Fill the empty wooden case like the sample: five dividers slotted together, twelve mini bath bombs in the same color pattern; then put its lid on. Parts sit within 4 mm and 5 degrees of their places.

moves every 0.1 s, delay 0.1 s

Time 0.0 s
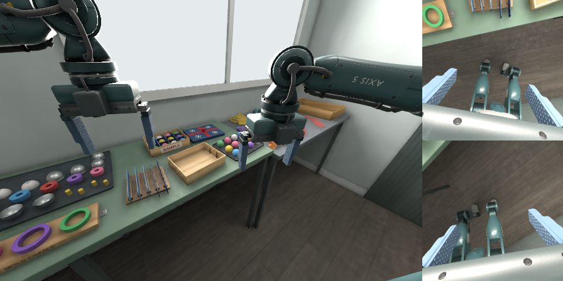C530 R534558319500600500599500517110e604516297 L453541314500600501598500517110e396500267 E490530

hold
B502499501
B508495504
B516489507
B524484511
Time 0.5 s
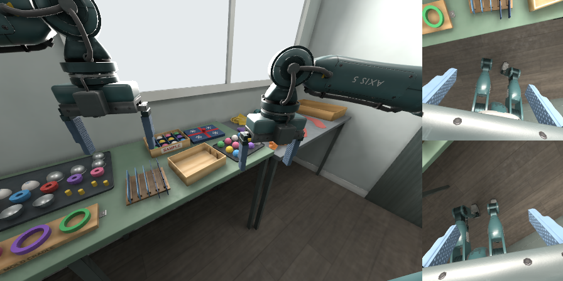C529 R534558319500600501599500517110e605516297 L453541314500600501598500517110e397500268 E490530

B532479514
B539475517
B545472520
B549469523
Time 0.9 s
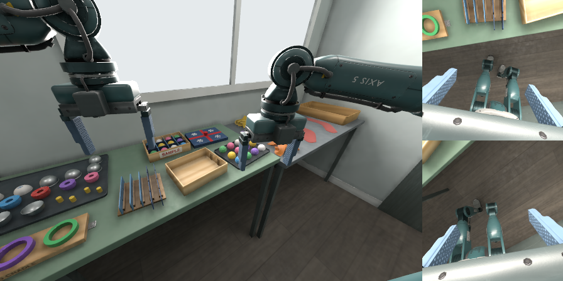C530 R534558319500600501599500517110e604516293 L453541314500600501598500517110e395500265 E490530

B553466524
B555465525
B557465525
B556465525
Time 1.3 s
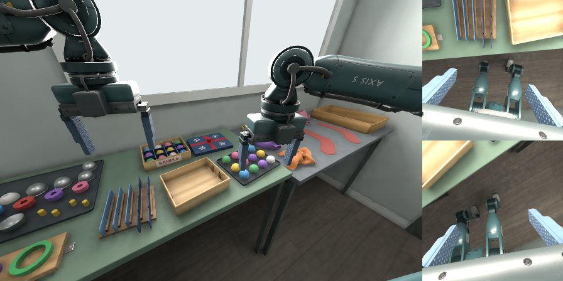C530 R534558319500600500599500517110e604516297 L453541314500600501598500517110e396500267 E490530

B555465525
B552467524
B549469522
B545471521
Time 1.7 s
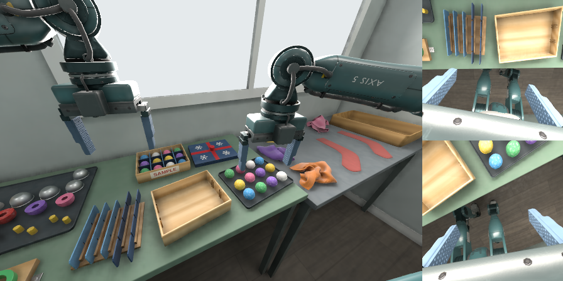C530 R534558319500600500599500517110e604516297 L453541314500600501598500517110e396500267 E490530

B540475518
B532480515
B525484511
B517488508
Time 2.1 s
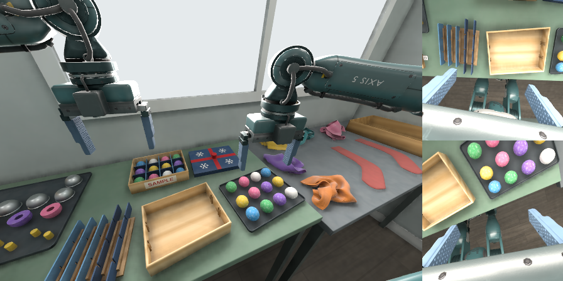C530 R534558319500600500599500517110e604516295 L453541314500600501598500517110e396500266 E490530

B509494504
hold
hold
hold
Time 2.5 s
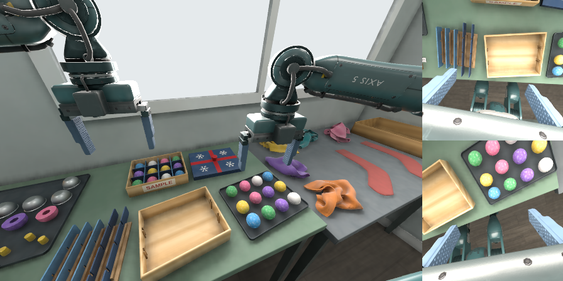C530 R534558319500600500599500517110e605516297 L453541314500600501598500517110e397500267 E490530

hold
hold
hold
hold
E508508
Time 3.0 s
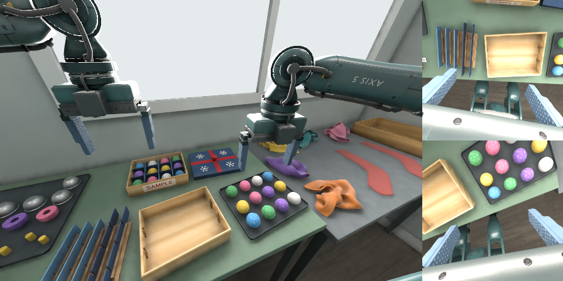C530 R534558319500600500599500517110e605516297 L453541314500600501598500517110e396500267 E490530

E529531
E555557
E569571
E561563
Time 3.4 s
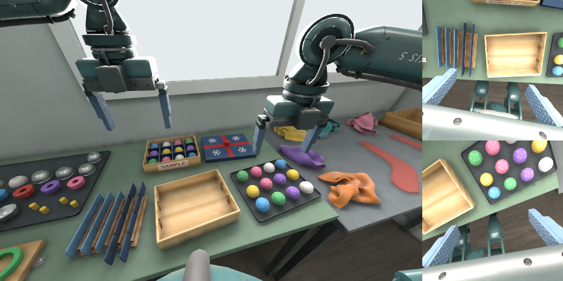C540 R550554313500600501600500499110e615512278 L469537322500600501600500500110e405496286 E500540

hold
hold
hold
hold
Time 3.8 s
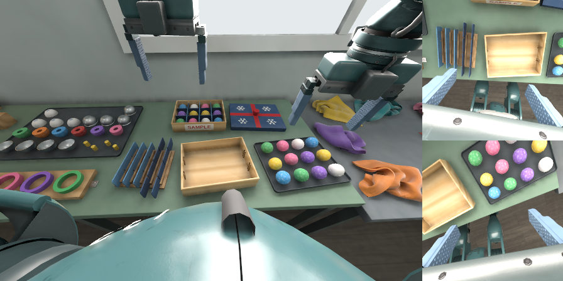C548 R560551307500600501599500486110e620510265 L482534327500600501599500487110e413494300 E508548

hold
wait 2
R514504498500503500500 L495514499500500500460
R529508497500506500500 L489529499500499500460
R542513495500509500500 L484542498500498500460
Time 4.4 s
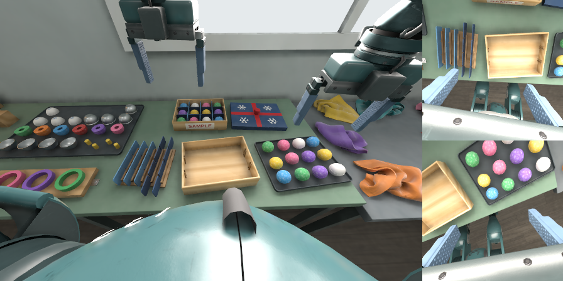C548 R568553306500600501598501480110e624512261 L479543327500600501599500487091e410496300 E508548

R550515494500511500500 L482549498500498500460e478520500
R553515493499511500500 L481553497499498500460e479521499
R553515493499511499500 L480553497499498500460e480523499
R554516494500512499500 L479553498500498500462e481524498
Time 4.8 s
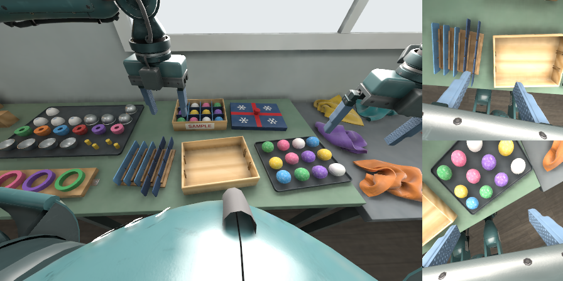C548 R588559304499600500594501466110e632522246 L471563326500600500599500490060e401506300 E508548

R551515494500511499500 L480552498500498500500e483523498
R542513494499509499500 L481553497500498500500e485524498
R530509496499506499500 L481550497500498500500e487523498
R516504498500504500500 L483542498
